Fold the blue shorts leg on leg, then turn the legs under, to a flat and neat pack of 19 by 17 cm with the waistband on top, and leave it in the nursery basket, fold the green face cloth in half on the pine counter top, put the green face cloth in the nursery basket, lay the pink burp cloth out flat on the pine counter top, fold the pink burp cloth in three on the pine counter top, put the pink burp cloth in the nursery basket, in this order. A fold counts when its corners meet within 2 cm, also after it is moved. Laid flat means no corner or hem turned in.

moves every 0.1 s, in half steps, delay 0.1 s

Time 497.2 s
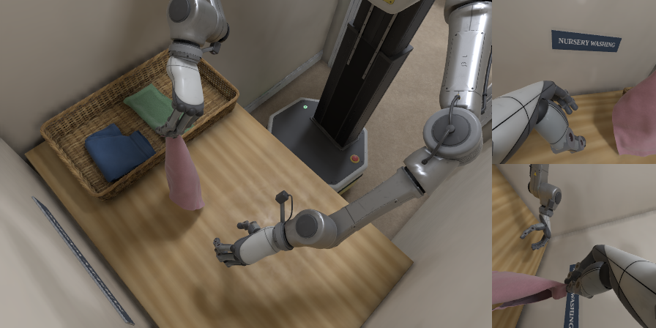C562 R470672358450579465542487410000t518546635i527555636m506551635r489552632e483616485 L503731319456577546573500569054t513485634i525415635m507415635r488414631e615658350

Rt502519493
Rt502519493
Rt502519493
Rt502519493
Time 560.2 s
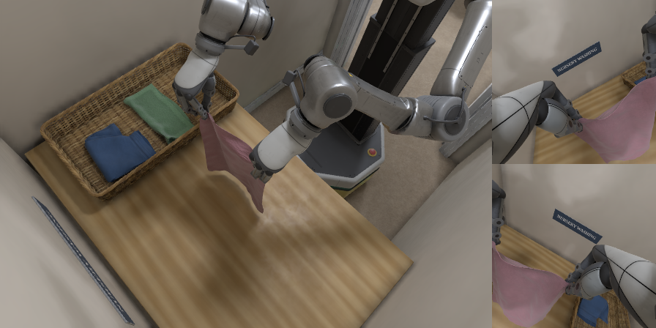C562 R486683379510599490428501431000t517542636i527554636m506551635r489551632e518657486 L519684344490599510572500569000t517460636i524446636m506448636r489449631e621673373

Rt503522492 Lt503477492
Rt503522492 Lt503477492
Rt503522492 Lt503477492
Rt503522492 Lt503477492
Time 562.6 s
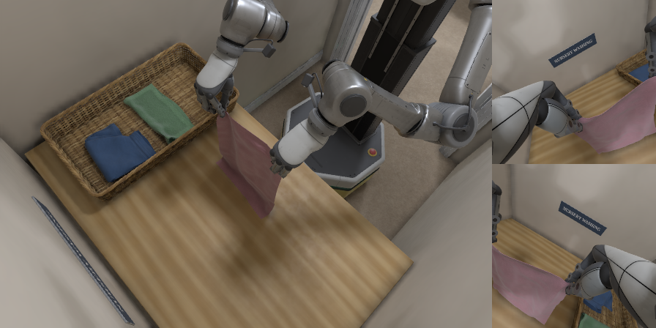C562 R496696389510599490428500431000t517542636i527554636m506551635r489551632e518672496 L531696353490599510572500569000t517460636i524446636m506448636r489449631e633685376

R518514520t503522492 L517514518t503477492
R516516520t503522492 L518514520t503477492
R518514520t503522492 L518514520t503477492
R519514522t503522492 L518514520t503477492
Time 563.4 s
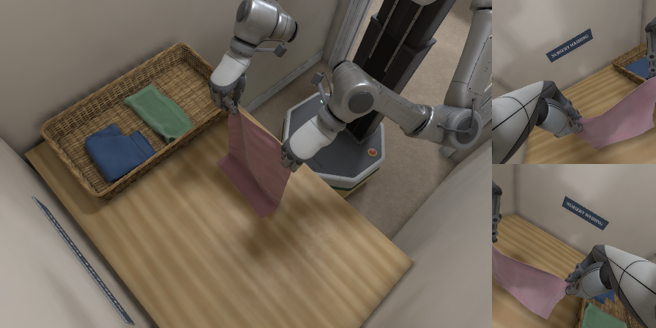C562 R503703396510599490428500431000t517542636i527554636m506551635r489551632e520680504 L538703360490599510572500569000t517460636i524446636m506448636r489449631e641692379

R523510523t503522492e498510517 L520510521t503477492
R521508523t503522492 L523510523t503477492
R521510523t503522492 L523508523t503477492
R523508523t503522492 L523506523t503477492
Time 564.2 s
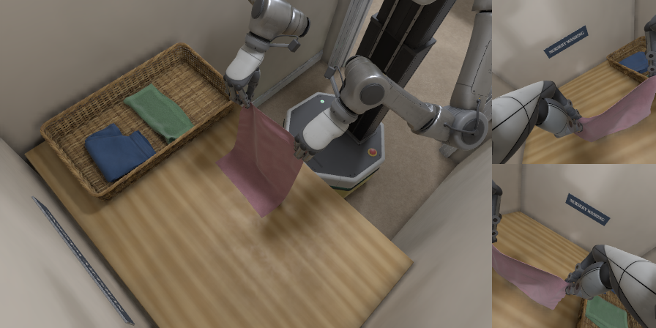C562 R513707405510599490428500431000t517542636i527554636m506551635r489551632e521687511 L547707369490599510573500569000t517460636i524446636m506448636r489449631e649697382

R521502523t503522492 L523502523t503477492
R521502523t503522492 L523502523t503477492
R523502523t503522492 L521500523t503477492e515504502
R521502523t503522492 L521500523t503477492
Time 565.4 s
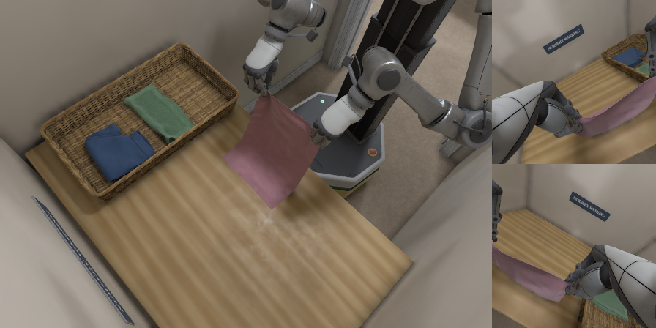C562 R525710417510599490428500431000t517542636i527554636m506551635r489551632e525695520 L560710380491599510573500569000t517460636i524446636m506448636r489449631e660703387

R513510515t503522492e501504510 L513510515t503477492
R510510512t503522492 L509510510t503477492
R507510509t503522492 L507510509t503477492
R505512505t503522492 L506512507t503477492
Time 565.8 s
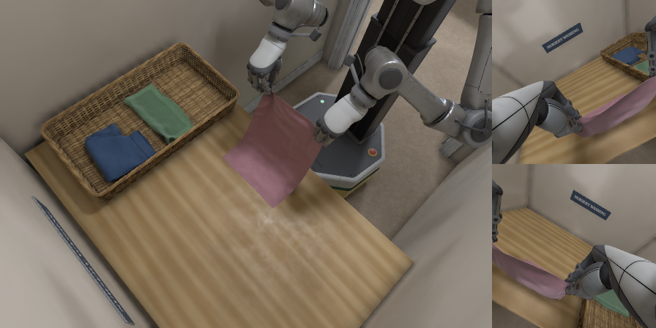C562 R527712419510599490428500431000t517542636i527554636m506551635r489551632e525697522 L562712383491599510573500569000t517460636i524446636m506448636r489449631e663704389

R503514503t503522492 L504514505t503477492
R503514503t503522492 L501514504t503477492
R501510504t503522492 L501510504t503477492
R501504504t503522492 Lt503477492
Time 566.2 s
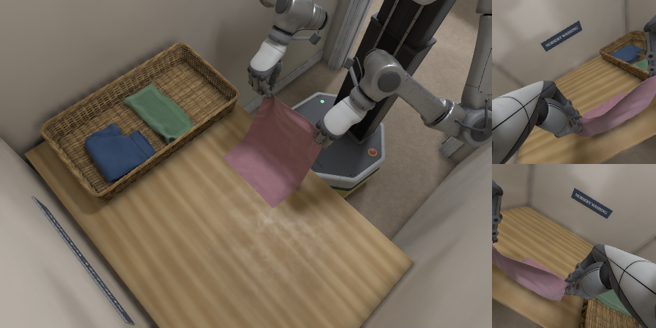C562 R528715419510599490428500431000t517542636i527554636m506551635r489551632e527698523 L562715383491599510573500569000t517460636i524446636m506448636r489449631e664705390

Rt503522492 Lt503477492
Rt503522492 Lt503477492
Rt503522492 Lt503477492
Rt503522492 Lt503477492
Rt503522492 Lt503477492
R501498502t503522492 Lt503477492
Rt503522492 Lt503477492
Rt503522492 Lt503477492
R501498502t503522492 Lt503477492
Rt503522492 Lt503477492
Rt503522492 L500498500t503477492
R496498501t503522492 L496500499t503477492
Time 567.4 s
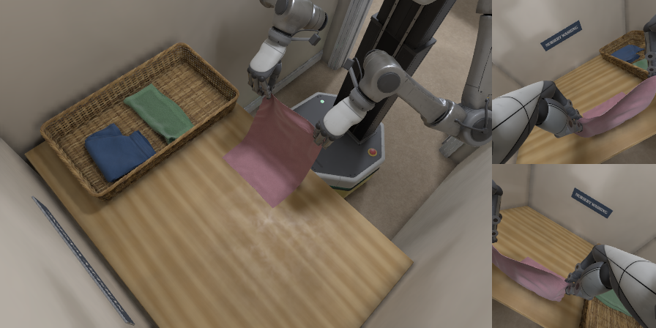C562 R528716419510599490428500431000t517542636i527554636m506551635r489551632e527699524 L562716383491599510573500569000t517460636i524446636m506448636r489449631e665706390

R491500498t503522492 L493500496t503477492
R487502497t503522492 L490502494t503477492
R485504498t503522492 L490502494t503477492
R485504498t503522492 L488504495t503477492
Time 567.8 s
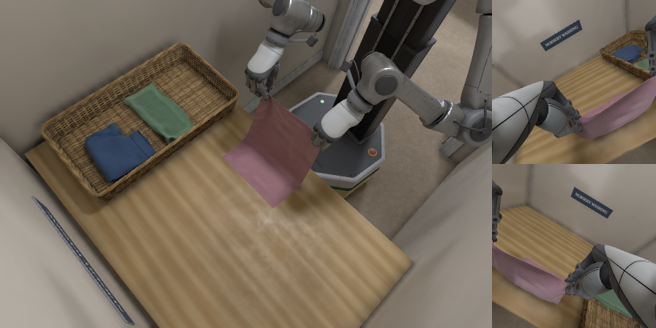C562 R526716418510599490428500431000t517542636i527554636m506551635r489551632e526698523 L561716382491599510573500569000t517460636i524446636m506448636r489449631e664705390

R486504495t503522492 L488504493t503477492
R488504493t503522492 L487504491t503477492
R487504491t503522492 L487504489t503477492
R487506489t503522492 L487504489499500502500t503477492
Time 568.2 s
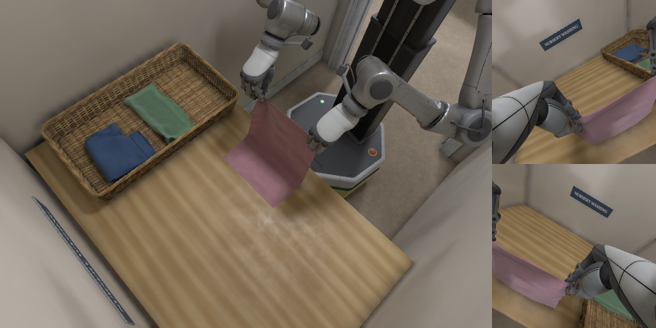C562 R523717416510599490428500431000t517542636i527554636m506551635r489551632e526698523 L558718380491599510573499569000t517460636i524446636m506448636r489449631e662705390

R484506488t503522492 L487506489t503477492
R487506489t503522492 L487506489t503477492
R487508489t503522492 L487508489t503477492
R487510489t503522492 L487510489t503477492
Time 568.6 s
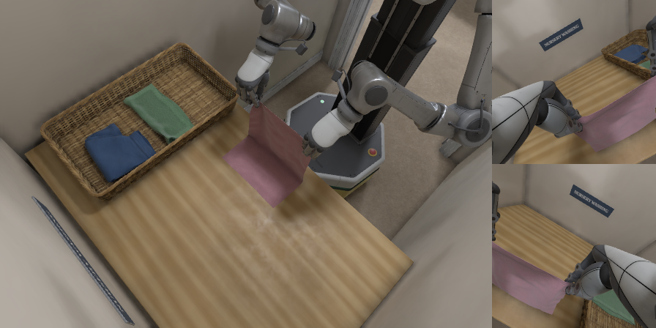C562 R519719414510599490428501431000t517542636i527554636m506551635r489551632e526697521 L555719377490599510573500569000t517460636i524446636m506448636r489449631e660705389

R487512489t503522492 L487512489t503477492
R487514491t503522492 L489514489t503477492
R487516491t503522492 L489516491t503477492
R487518491t503522492 L489516491t503477492
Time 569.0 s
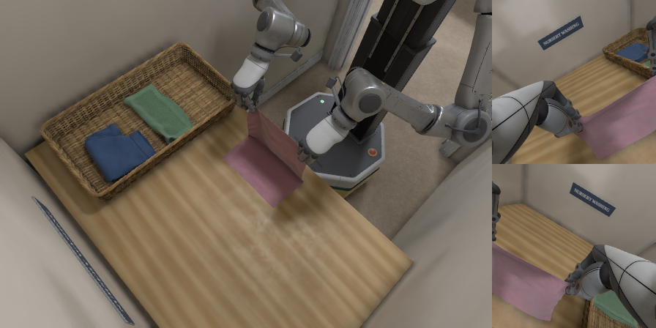C562 R516723411510599490428501431000t517542636i527554636m506551635r489551632e526696520 L552723374490599510573500569000t517460636i524446636m506448636r489449631e659705389

R489518491t503522492e496494493 L489518491t503477492
R489518491t503522492 L487518491t503477492
R487516491t503522492 L487518491t503477492
R487516491t503522492 L487516491t503477492e488496495
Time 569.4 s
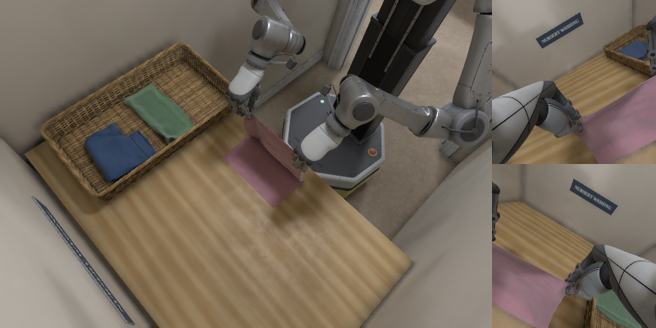C562 R514727408510599490428501431000t517542636i527554636m506551635r489551632e526696518 L549727371490599510573500569000t517460636i524446636m506448636r489449631e657705390

R487516491t503522492 L489514491t503477492
R489516491t503522492 L489514491t503477492
R489514491t503522492 L489514491t503477492
R489514491t503522492 L489516491t503477492
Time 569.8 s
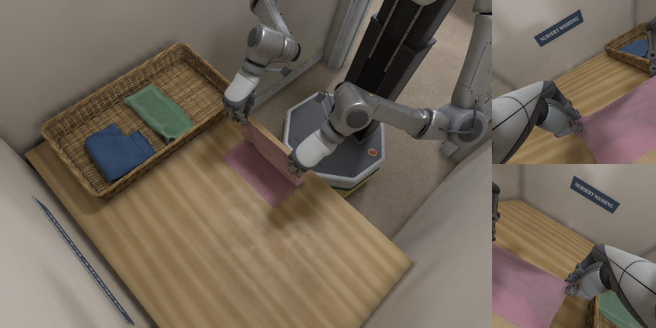C562 R511731405510599490428501431000t517542636i527554636m506551635r489551632e526696517 L546731368490599510573500569000t517460636i524446636m506448636r489449631e656705389

R490514493t503522492 L490514493t503477492
R488514493t503522492 L490514493t503477492
R488514493t503522492 L490512493t503477492
R490514493t503522492 L490512493t503477492
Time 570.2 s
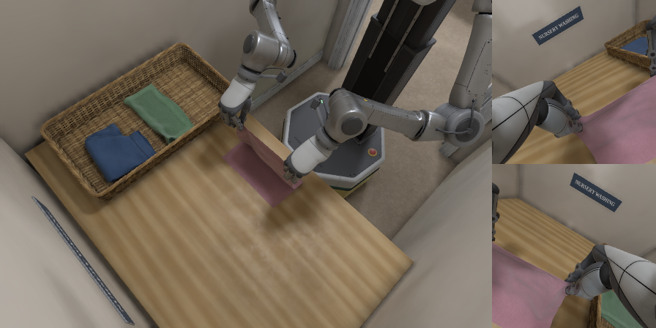C562 R508734403510599490428500431000t517542636i527554636m506551635r489551632e527695515 L544734366490599510573500569000t517460636i524446636m506448636r489449631e654705390

R492512494t503522492 L490512493t503477492
R492510494t503522492 L492510494t503477492
R492510494t503522492 L492510494t503477492
R492510494t503522492 L492508494t503477492
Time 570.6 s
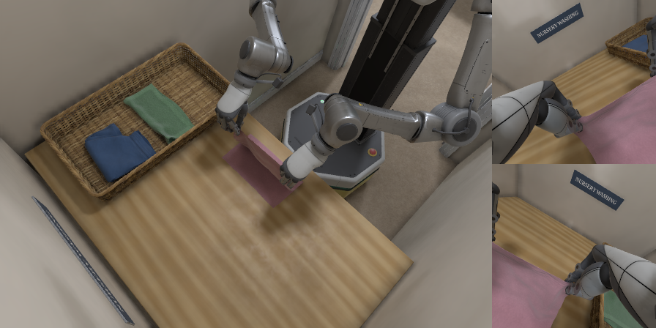C562 R506737401510599490428500431000t517542636i527554636m506551635r489551632e527695513 L542737364490599510573500569000t517460636i524446636m506448636r489449631e652705390

R493508496t503522492 L493508496t503477492
R493506498t503522492 L495508497t503477492
R495504497t503522492 L495506497t503477492
Rt503522492 Lt503477492
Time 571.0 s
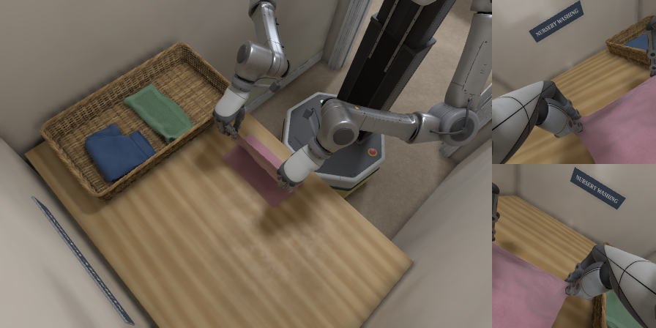C562 R505739399510599490428500431000t517542636i527554636m506551635r489551632e528695511 L540740363490599510573500569000t517460636i524446636m506448636r489449631e650705390

Rt503522492 Lt503477492
Rt503522492 Lt503477492
Rt503522492 Lt503477492
Rt503522492 Lt503477492
R501496504t503522492 L501496504t503477492
R506490507t503522492 L506488507t503477492
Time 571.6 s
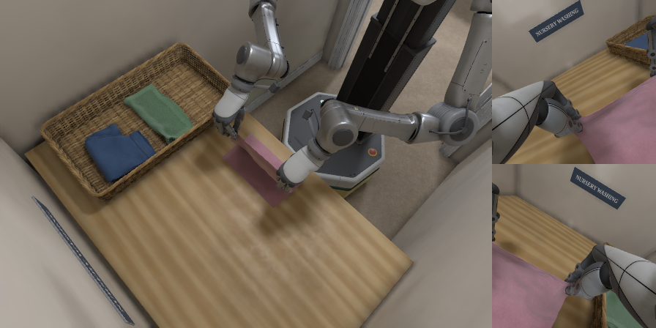C562 R504740399510599490428500431000t517542636i527554636m506551635r489551632e528695511 L540740362490599510573501569000t517460636i524446636m506448636r489449631e650705390

R510482512t503522492 L510480512t503477492
R513476515t503522492 L513476515t503477492
R515472517t503522492 L515474517t503477492
R517472518t503522492 L517472516t503477492
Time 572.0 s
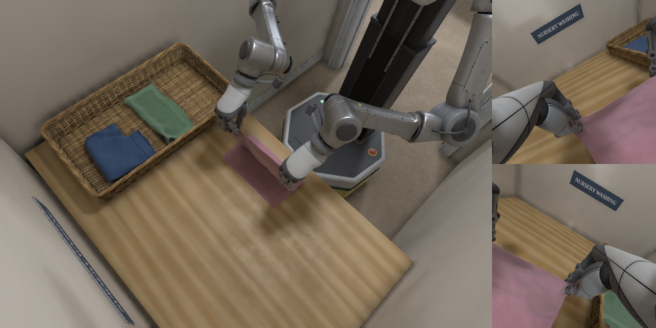C562 R506736401510599490428500431000t517542636i527554636m506551635r489551632e528695512 L542736364490599510573501569000t517460636i524446636m506448636r489449631e651705390

R518472520t503522492 L519472517t503477492
R520472521t503522492 L520470521t503477492
R523472523t503522492e491496513 L521470523t503477492
R523472523t503522492 L523472525t503477492
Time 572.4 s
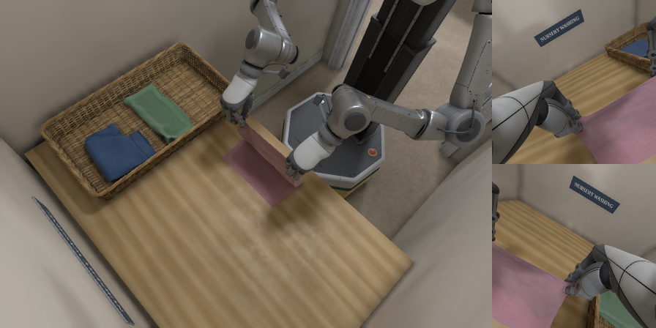C562 R510730405510599490428500431000t517542636i527554636m506551635r489551632e527696516 L546730368490599510573501569000t517460636i524446636m506448636r489449631e654705390

R523472525t503522492 L526474526t503477492
R526474526t503522492 L526472526t503477492
R528472527t503522492 L526472526t503477492
R529474529t503522492 L528474527t503477492e511496495
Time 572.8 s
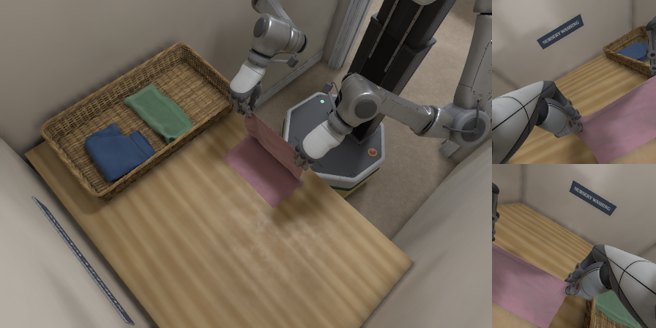C562 R515725410510599490428500431000t517542636i527554636m506551635r489551632e526696519 L551725373489599510573501569000t517460636i524446636m506448636r489449631e658705390

R529478529t503522491 L529476529t503477492e513498496
R528482527t503522492 L529480529t503477492e513500501
R528486527t503522492 L527486530t503477492
R528492527t503523492 L526492528t503477492
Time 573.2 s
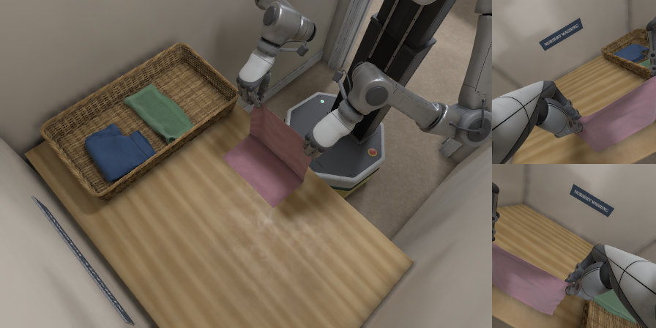C562 R521721415510599490428500431000t517542636i527554636m506551635r489551632e526698523 L557720379490599510572501569000t517460636i524446636m506448636r489449631e662705390

R526496526t503523492 L526496526t503477492
R523500525t503523492 L523500525t503477492
R523502523t503522492 L523504523t503477492
R520504519t503522491 L520502519t503477492
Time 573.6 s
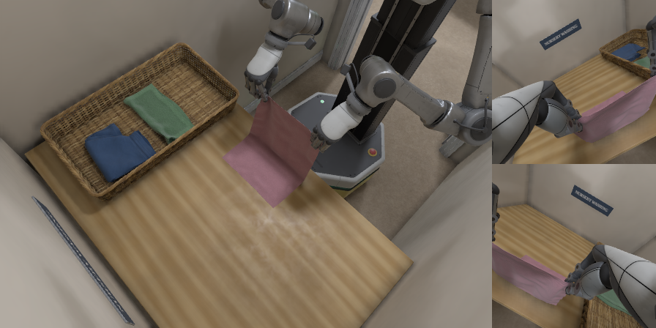C562 R527720420510599490428500431000t517542636i527554636m506551635r489551632e528700526 L562720384490599510573501569000t517460636i524446636m506448636r489449631e666707392

R514502515t503522491 L514500515t503477492
R506494507t503522492 L504494507t503477492
R496486499t503523492 L496488499t503477492
R490482493t503523492 L490482494t503477492
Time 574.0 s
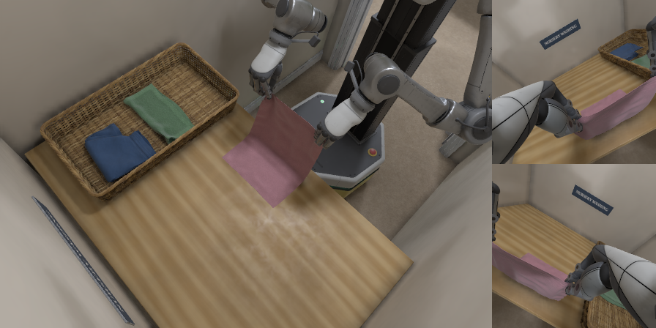C562 R529720422510599490428500431000t517542636i527554636m506550635r489551632e529702528 L564720386490599510573501569000t517460636i524446636m506448636r489449631e668708393

R489480491t503523492e486482485 L489478491t503477492
R489476491t503523492 L489476489t503477492
R487476489t503522492 L487476489t503477492
R484476488t503522491 L484476488t503477492
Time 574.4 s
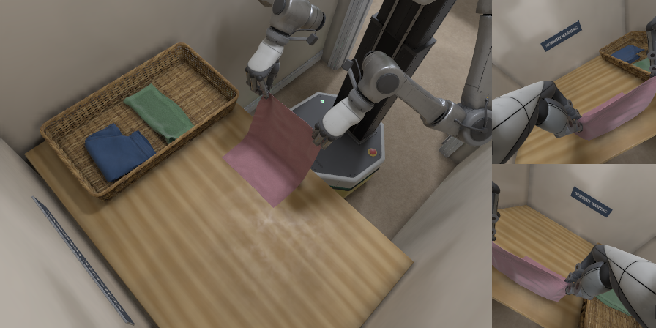C562 R526716420510599490428500431000t517542636i527554636m506551635r489551632e526699525 L561716383490599510573500569000t517460636i524446636m506448636r489449631e665706391

R482476486t503522491 L484476486t503477492
R481478484t503522492 L481478484t503477492
R481478483t503523492 L481478483t503477492
R481480483t503523492 L481480483t503477492
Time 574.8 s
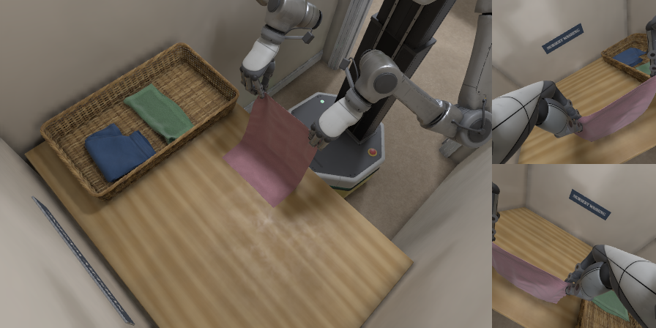C562 R522712416510599490428500431000t517542636i527554636m506550635r489551632e524695521 L558712379490599510573500569000t517460636i524446636m506448636r489449631e660704388

R481484483t503523492 L481484483t503477492
R481490484t503522492 L481492484t503477492
R482498486t503522492 L481496484t503477492
R482502486t503522492 L482500486t503477492
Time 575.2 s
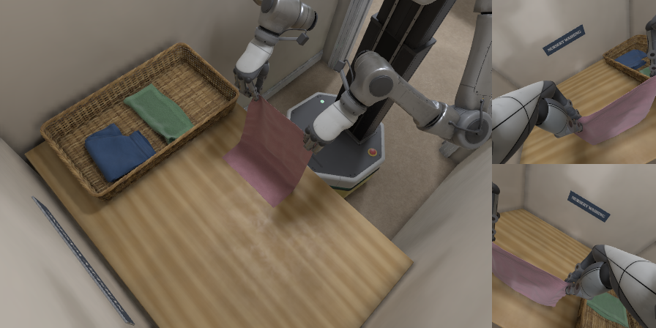C562 R518709412510599490428501431000t517542636i527554636m506551635r489551632e523692518 L553709375490599510573500569000t517460636i524446636m506448636r489449631e656701386

R484504486t503522492 L484504488t503477492
R487506489t503522492 L487506489t503477492
R490506493t503522492 L490506493t503477492
Rt503522492 L495502497t503477492
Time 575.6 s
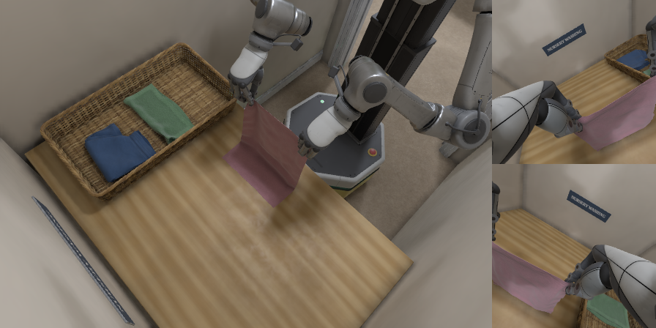C562 R515711409510599490428501431000t517542636i527554636m506551635r489551632e522691515 L550711372490599510573500569000t517460636i524446636m506448636r489449631e653700385

Rt503522492 Lt503477492
R501498504t503522492 Lt503477492
Rt503522492 L501498504t503477492
Rt503522492 Lt503477492
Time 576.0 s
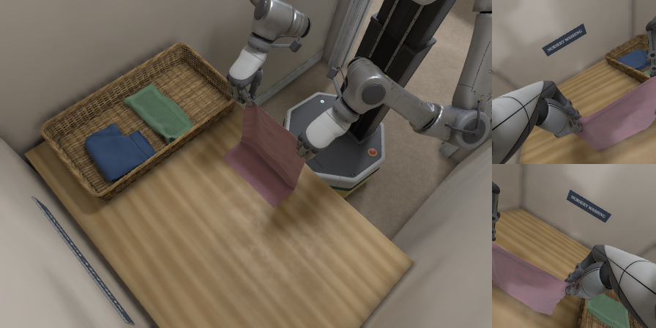C562 R514711408510599490428500431000t517542636i527554636m506551635r489551632e522691515 L549711371490599510573501569000t517460636i524446636m506448636r489449631e653700385

Rt503522492 Lt503477492
Rt503522492 Lt503477492
Rt503522492 Lt503477492
Rt503522492 L503498503t503477492
R506498507t503522492 L506498507t503477492
R511498511t503522492 L510498512t503477492
R515498517t503522492 L515498517t503477492
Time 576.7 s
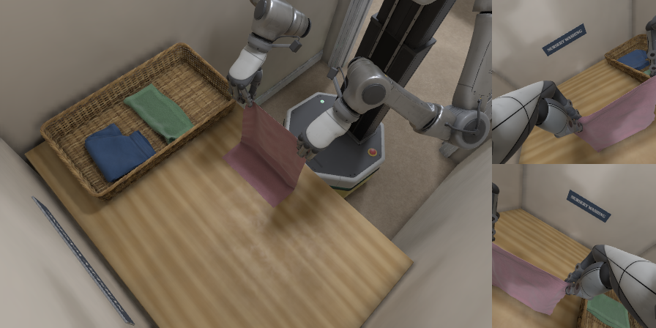C562 R514711409510599490428500431000t517542636i527554636m506551635r489551632e523691515 L550711372490599510573501569000t517460636i524446636m506448636r489449631e653701385

R516500519t503522492 L517498518t503477492
R517500518t503522492 L517500518t503477492e510500499
R520500519t503522492 L518500520t503477492
R520500519t503522492e499504513 L518500520t503477492
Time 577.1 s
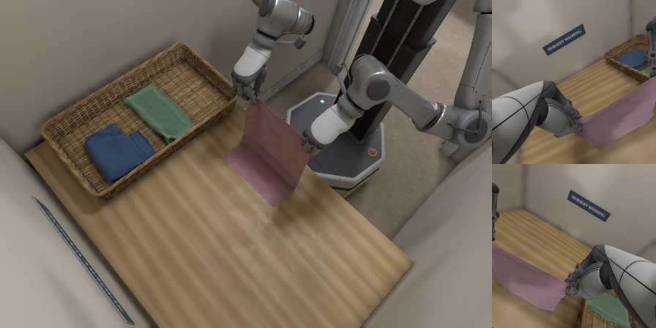C562 R517711412510599490428500431000t517542636i527554636m506551635r489551632e523693518 L553711375490599510573501569000t517460636i524446636m506448636r489449631e656702386

R518502520t503522492 L520500519t503477492
R518502520t503522492 L520502519t503477492
R518502520t503522492 L518502520t503477492
R517502518t503522492 L517502518t503477492
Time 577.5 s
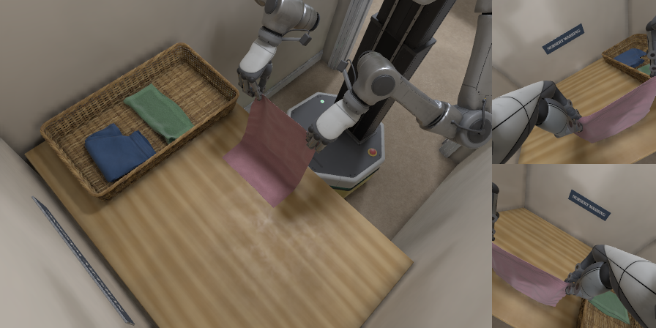C562 R521712415510599490428500431000t517542636i527554636m506551635r489551632e524695521 L557712379490599510573501569000t517460636i524446636m506448636r489449631e660703387

R517504516t503522492 L515504517t503477492
R514502515t503522492 L512504513501500498500t503477492
R510502512t503522492 L510502512t503477492
R504500507t503522492 Lt503477492
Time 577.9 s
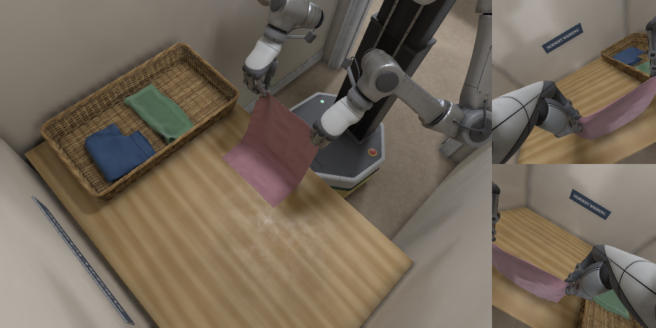C562 R525713418510599490428500431000t517542636i527554636m506551635r489551632e525697523 L560713382490599510573500569000t517460636i524446636m506448636r489449631e662704389

Rt503522492 Lt503477492
R498498499t503522492 L498498499t503477492
R495498495t503522492 L495496495t503477492
R490498493t503522492 L490496493t503477492
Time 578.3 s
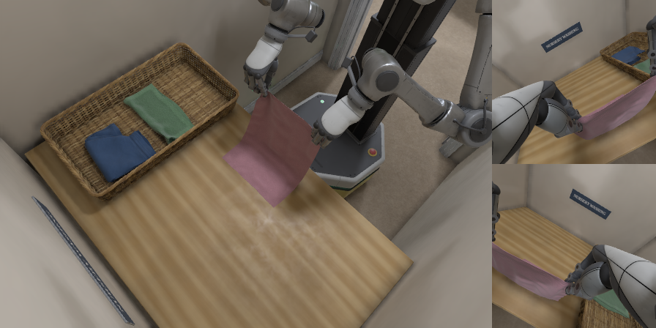C562 R525713419510599490428500431000t517542636i527554636m506551635r489551632e525697523 L560713382491599510573500569000t517460636i524446636m506448636r489449631e662704389

R489498491t503522492 L489496491t503477492
R487496489t503522492 L487498489t503477492
R487496489t503522492 L487498489t503477492
R487498489t503522492 L487498489499500502500t503477492
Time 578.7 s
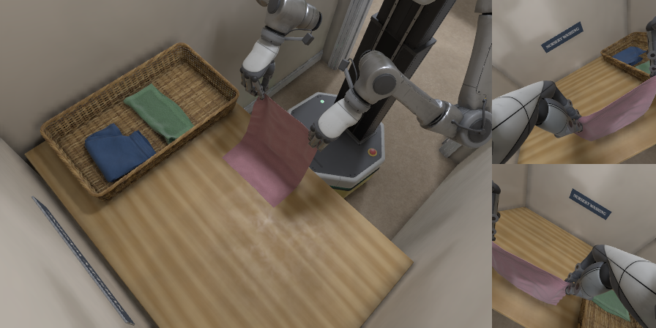C562 R522713416510599490428500431000t517542636i527554636m506551635r489551632e525696521 L558713380491599511573499569000t517460636i524446636m506448636r489449631e660703388

R487498489t503522492 L487496489t503477492
R487498489t503522492 L487496489t503477492
R487498489t503522492 L487498489t503477492
R487500491t503522492 L487502491t503477492
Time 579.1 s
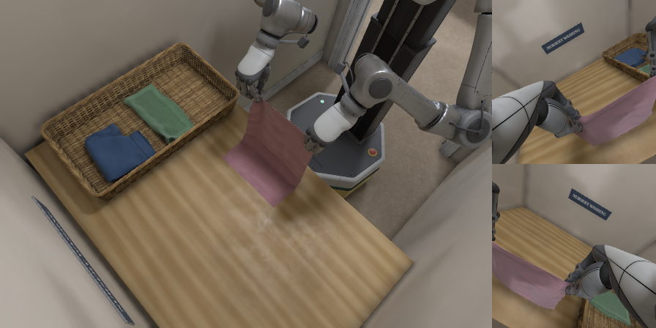C562 R519713413510599490428500431000t517542636i527554636m506551635r489551632e524694519 L555713377490599510573500569000t517460636i524446636m506448636r489449631e658703387

R489502491t503522492 L487502491t503477492
R490504493t503522492 L490504493t503477492
R490506493t503522492 L492504492t503477492
R490504494t503522492 L492504494t503477492
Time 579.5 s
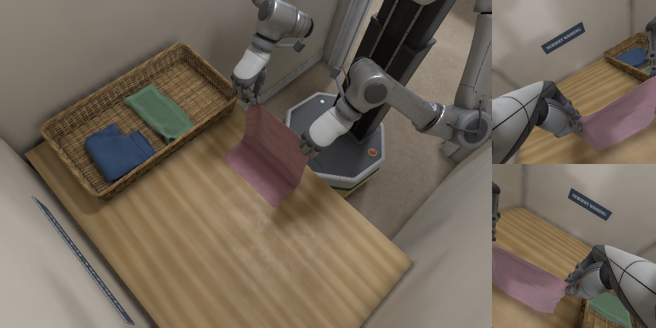C562 R517714411510599490428500431000t517542636i527554636m506551635r489551632e524693518 L552714374490599510573500569000t517460636i524446636m506448636r489449631e656702386

R493504498t503522492 L493502496t503477492
R498500501t503522492 Lt503477492
Rt503522492 Lt503477492
Rt503522492 Lt503477492
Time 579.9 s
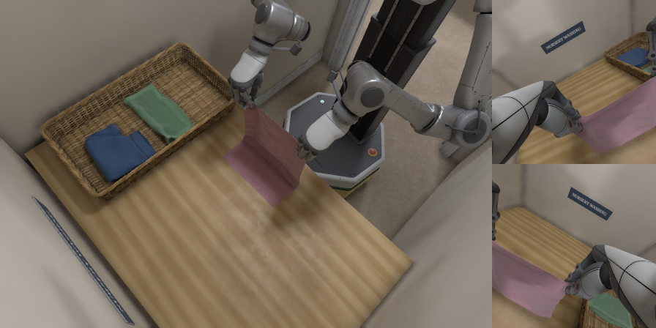C562 R515715409510599490428500431000t517542636i527554636m506551635r489551632e524693517 L550715372490599510573500569000t517460636i524446636m506448636r489449631e655702386

Rt503522492 Lt503477492
Rt503522492 Lt503477492
Rt503522492 Lt503477492
Rt503522492 Lt503477492
Rt503522492 Lt503477492
Rt503522492 Lt503477492
R501496502t503522492 Lt503477492
R501492504t503522492e491492498 L501492504t503477492
